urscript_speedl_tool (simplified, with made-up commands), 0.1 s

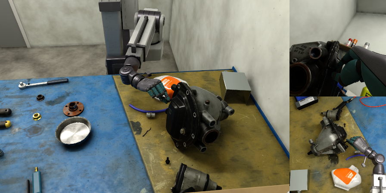R 92 644 664, 62 51 -59, 31 -85 -42, 0, tips 15 38 122, 16 61 122, 7 33 70, -8 29 64, -17 31 56. Camera 1703, 0 69 73, 100 0 0

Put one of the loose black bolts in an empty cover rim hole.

speedl(in_tool([0.023, -0.006, 0.005, 0.00, 0.00, 0.00]), a=5)
rq_move(255)
set_thumb([0.000, 0.000, 0.000])
set_index([0.000, 0.000, 0.000])
set_middle([0.000, 0.000, 0.000])
set_ring([0.000, 0.000, 0.000])
set_little([0.000, 0.000, 0.000])
